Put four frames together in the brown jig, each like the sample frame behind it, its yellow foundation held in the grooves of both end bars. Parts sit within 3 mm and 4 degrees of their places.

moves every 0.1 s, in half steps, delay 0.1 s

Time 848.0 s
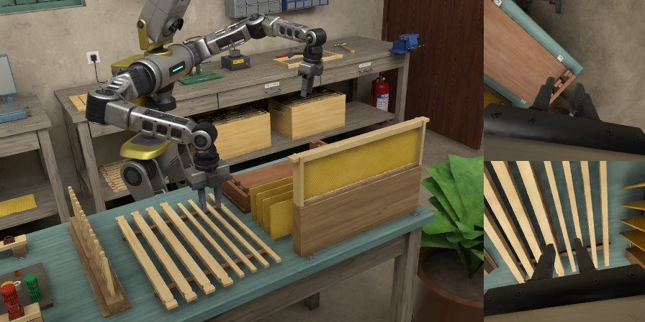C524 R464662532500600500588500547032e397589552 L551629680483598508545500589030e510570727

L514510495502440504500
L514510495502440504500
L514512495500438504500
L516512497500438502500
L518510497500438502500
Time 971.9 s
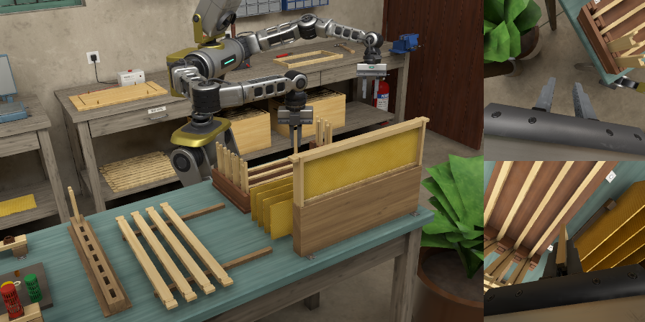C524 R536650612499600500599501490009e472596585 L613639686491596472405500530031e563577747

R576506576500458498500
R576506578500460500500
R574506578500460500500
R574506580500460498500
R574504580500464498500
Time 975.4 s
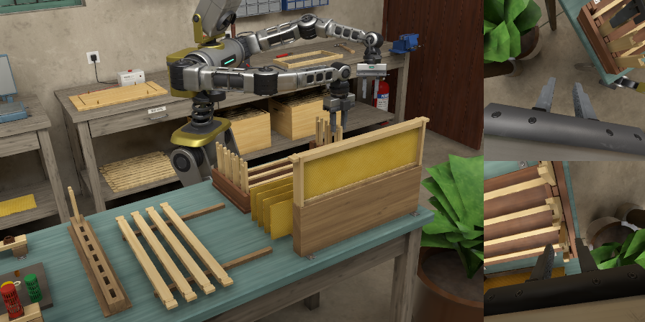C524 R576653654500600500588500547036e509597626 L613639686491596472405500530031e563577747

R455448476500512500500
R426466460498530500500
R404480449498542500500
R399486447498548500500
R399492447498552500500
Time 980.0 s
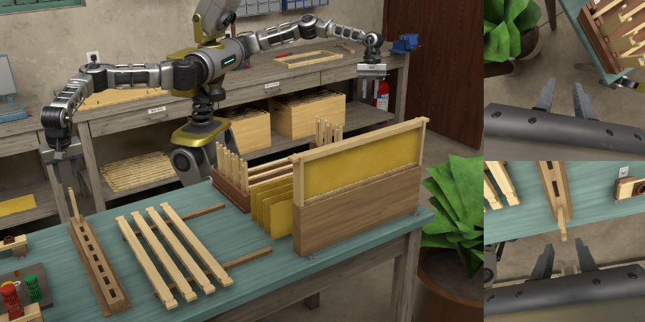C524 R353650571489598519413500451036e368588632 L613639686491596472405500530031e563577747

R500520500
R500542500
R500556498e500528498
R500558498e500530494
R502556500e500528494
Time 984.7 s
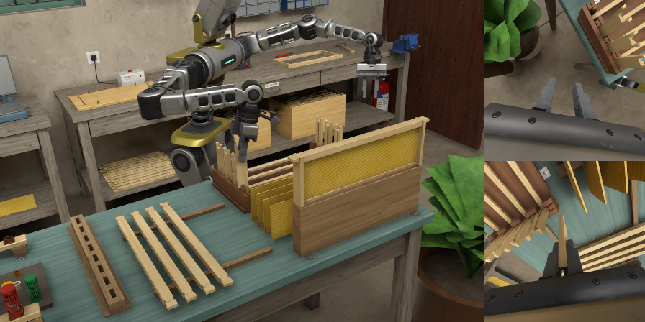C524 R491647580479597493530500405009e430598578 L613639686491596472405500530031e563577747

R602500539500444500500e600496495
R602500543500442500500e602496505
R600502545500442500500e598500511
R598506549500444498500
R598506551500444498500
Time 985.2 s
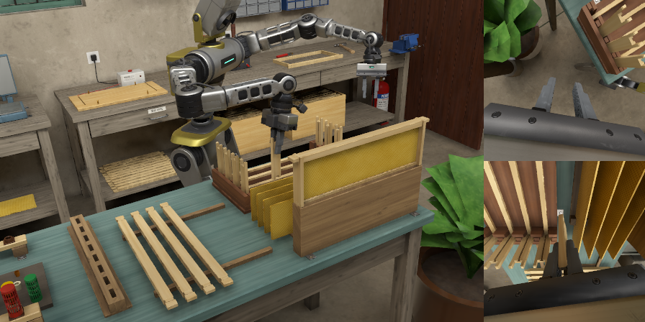C524 R518647592485597483575500434009e457598579 L613639686491596472405500530031e563577747

R597504555500444500500
R595506557500444500500
R593508561500446498500
R593508563500446498500
R591506565500446500500
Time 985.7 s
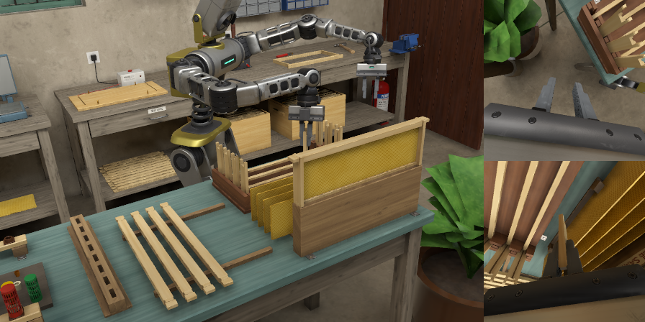C524 R544649608495597478598500480009e481598590 L613639686491596472405500530031e563577747

R591506567500448500500
R589506568500450498500
R587506570500450498500
R585504572500452498500
R585504572500456500500
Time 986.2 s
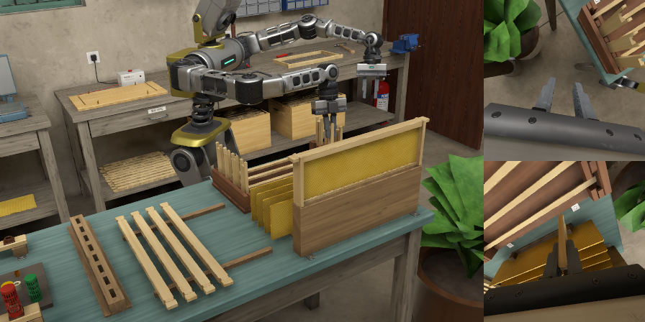C524 R568651626506597478596500527009e499598607 L613639686491596472405500530031e563577747

R581506572500462500500
R573508568500472498500
R548518546500484498500
R523528521
R508520504
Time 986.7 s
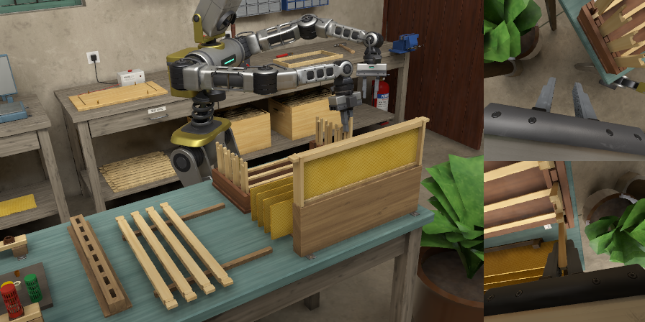C524 R583655641510597480588500547009e510599627 L613639686491596472405500530031e563577747

R502506500
hold
hold
R500506500
R500510500
R500520500
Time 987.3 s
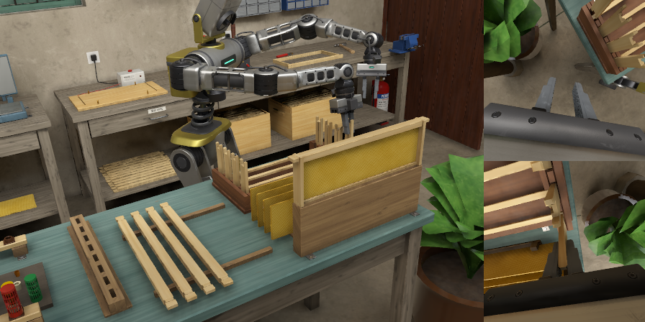C524 R584656641510597480588500547009e510600628 L613639686491596472405500530031e563577747

R500528500
R500532500
R500532500
R500532500
R500526500
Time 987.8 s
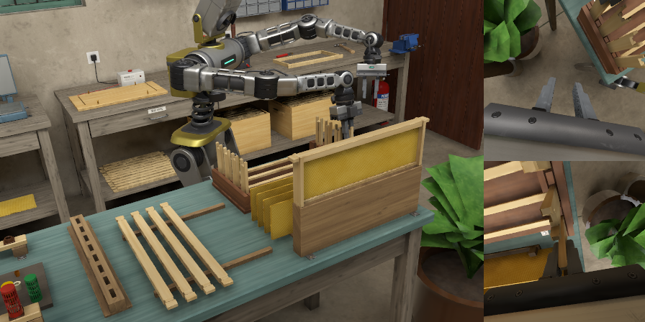C524 R584664641510597480588500547009e510604629 L613639686491596472405500530031e563577747

R500514500
hold
hold
R500502500502500500526
hold
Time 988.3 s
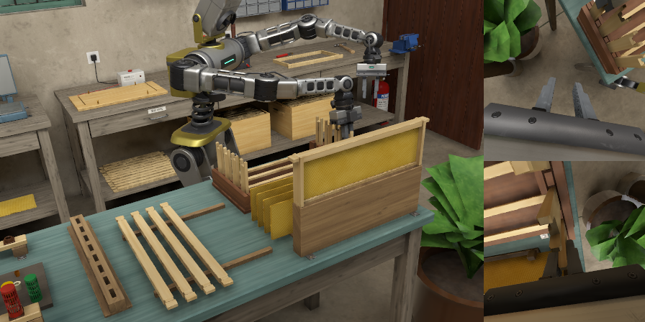C524 R584666641510598481588500547017e510605629 L613639686491596472405500530031e563577747

R500502500
hold
R500496500 L498498500
R500476500 L486494495504498498500
R500452500 L472488491508498496500e496482508
R500436500 L457478484514496497500e492474504
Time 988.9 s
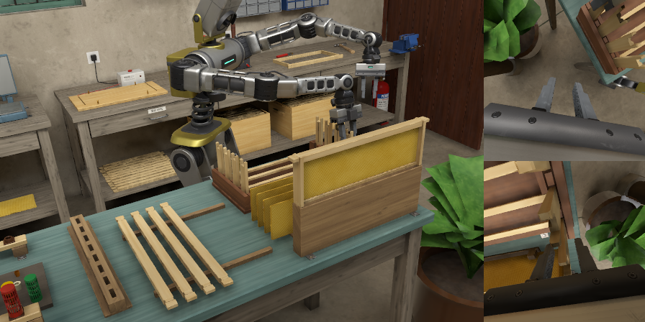C524 R584662641511598481588500547035e510603628 L610638685493596475404500529031e562575748

R498434498500502500500 L447472479518494495500
R491440488500508502500 L439470477520494493500
R479448477502514502500 L435470477522494495500
R470462466504524502500 L437468479522492495500
R464476456504532502500 L437468477520494495500
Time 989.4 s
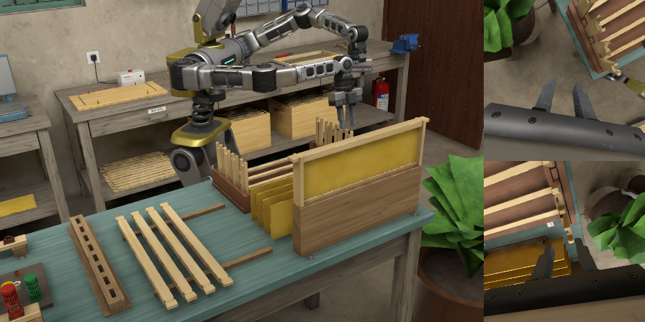C524 R580647636508598481593500537035e508595622 L594630679499600493403500523031e557563744

R462486456504536502500 L441470477514496499500
R464490458504536500497 L447476479508498500500
R466492458504536500500 L461482484
R464494458506536500500 L475488489
R466496458506536500500 L488494493
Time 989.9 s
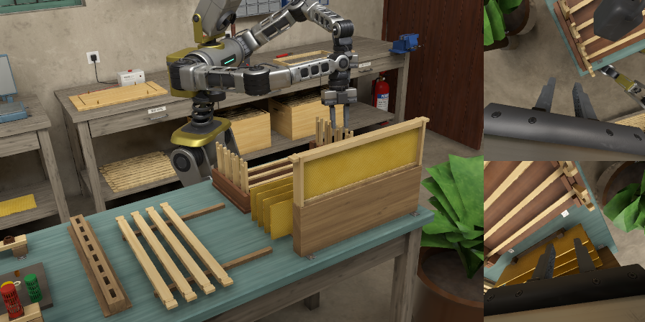C524 R570644625501599484600499504032e501594610 L581624674500600500402500521031e553557740

R466500458506536502496 L496498498
R468502460504536500500
R470506462504534500500
R470510462506534500500
R470514462506536498497
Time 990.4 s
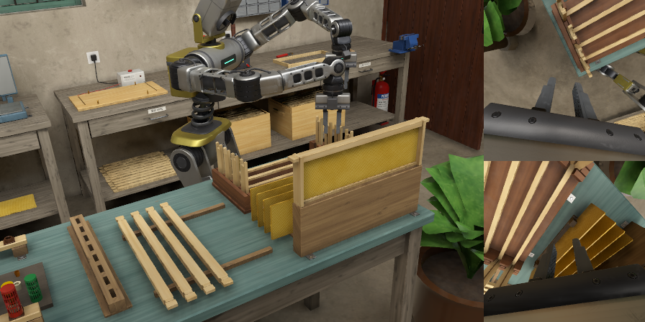C524 R561645614497599489596500471028e494596601 L581623674500600500402500522031e553557740

R470516462504536498500
R472520465504536498500
R472520465504536498500
R470520462504536498500
R468520464504536496500
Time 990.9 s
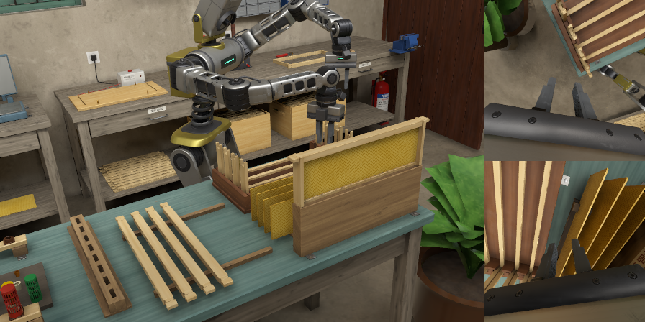C524 R553650604496600495580500441025e485600593 L581623674500600500402500522031e553557740

R468518464504534496500
R468516462502534496500
R466518460502536496500
R464520458502536496500
R466522460504532498500
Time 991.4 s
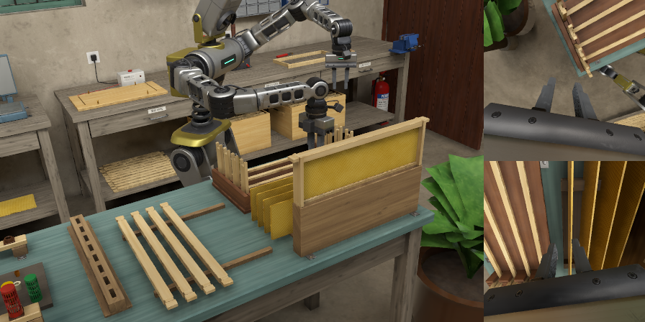C524 R544655594499600498556499417025e473603586 L581623674500600500402500522031e553557740

R474518469502524498500
R481514477500516498500
R491508488500508498500
hold
hold
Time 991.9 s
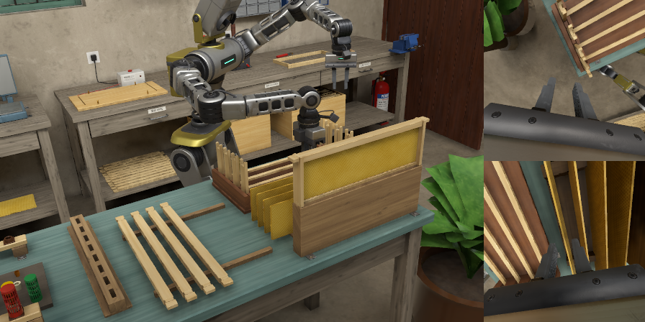C524 R540658588500600500545500411025e467604583 L581623674500600500402500522031e553557740

hold
R500526500
R500552500
R500568500
R500566500
R498554500
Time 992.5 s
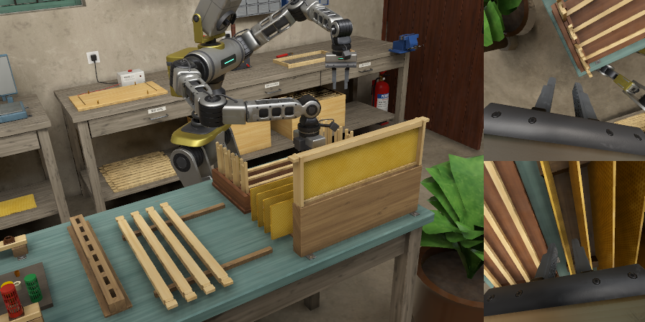C524 R540669588500600500545500411025e468609584 L581623674500600500402500522031e553557740

R500540500
R500524500
R500512500
R500502500500502500500
R500500500
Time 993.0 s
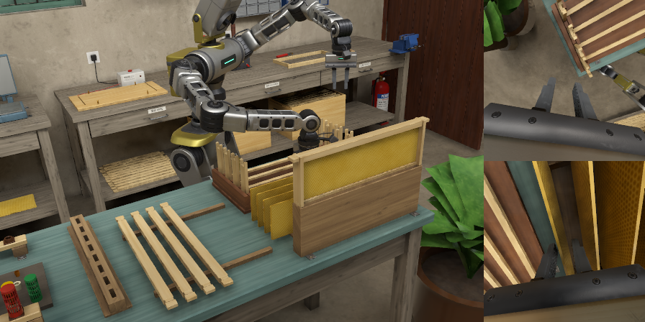C524 R540677588500600500545500411025e468612585 L581623674500600500402500522031e553557740

hold
R500500500500500500474
hold
hold
hold
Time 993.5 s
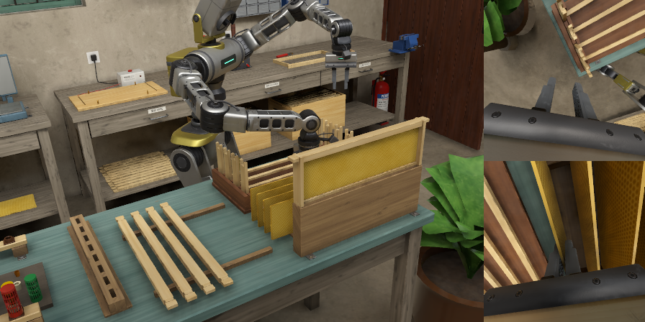C524 R540677588500600500544500410002e468612585 L581623674500600500402500522031e553557740

hold
hold
R500474500
R500446500
R500426500
R500418502
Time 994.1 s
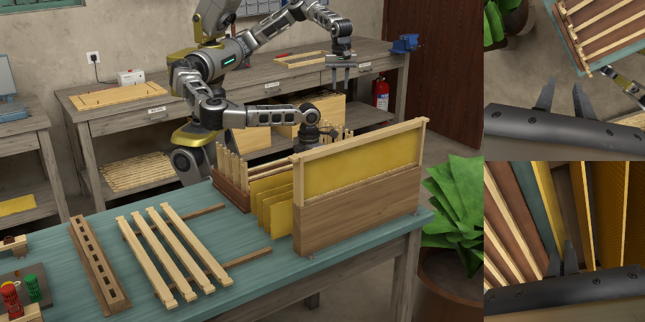C524 R540667588500600500544500410002e467608584 L581623674500600500402500522031e553557740

R498406508500498500500
R495396516
R491392526
R490396538
R489410558500498500500
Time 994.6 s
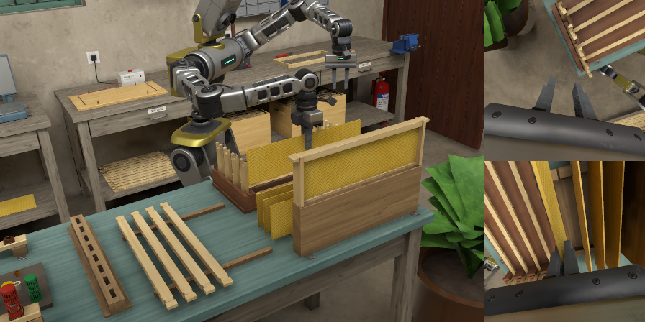C524 R538640594500600500545499411002e467598583 L581623674500600500402500522031e553557740

R490428578e514462507
R489456592500498502500e518464509
R491484594
R495514566502498500500
R499530530
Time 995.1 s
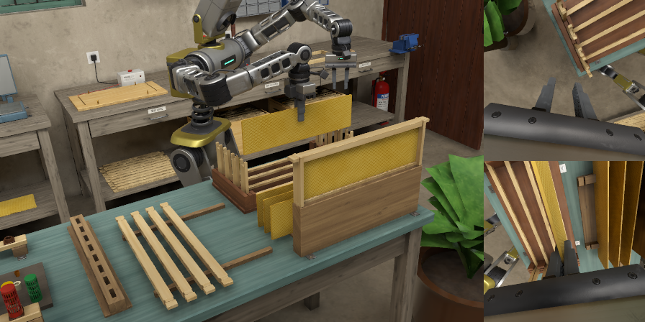C524 R535631615500600499547499412002e472592585 L581623674500600500402500522031e553557740

R500524506
hold
R500500500
hold
hold
R500504498
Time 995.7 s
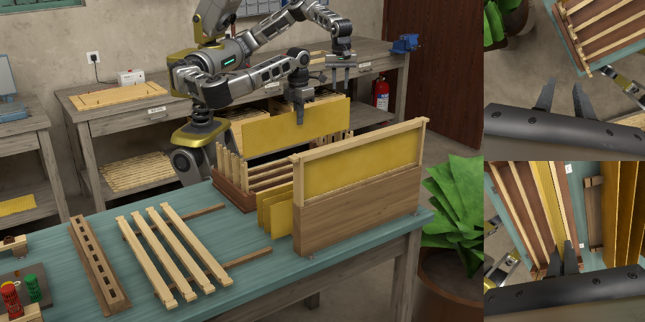C524 R535634616500600500547500412002e472593585 L581623674500600500402500522031e553557740

R500508498
R500518500
R500526500
R500530500
R500530500
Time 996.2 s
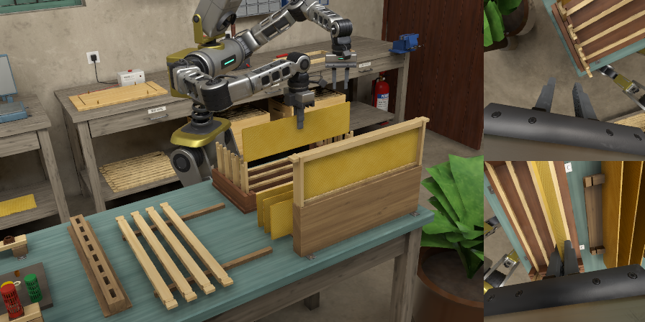C524 R535639616500600500547500412002e471596584 L581623674500600500402500522031e553557740

R500534500
R500542502
R500554502
R500562500
R500566498
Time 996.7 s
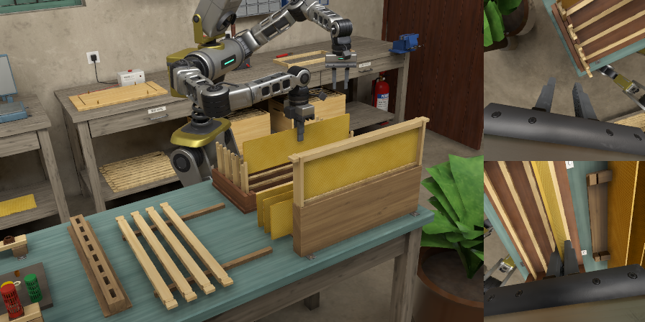C524 R535652616500600500547500412002e471602584 L581623674500600500402500522031e553557740

R500566500
R498562500
R500552500
R500540500
R500528500
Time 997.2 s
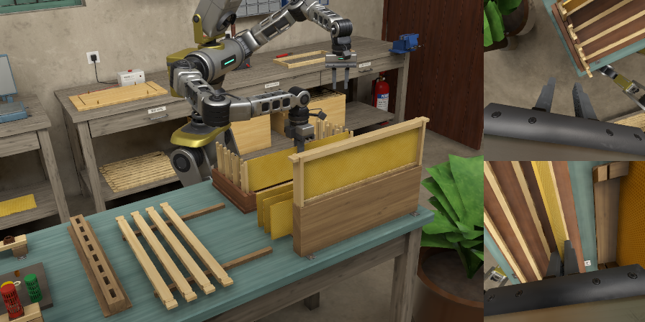C524 R535668616500600500547500412002e470608585 L581623674500600500402500522031e553557740

R500514500
hold
hold
R500502500500500500521
hold
hold
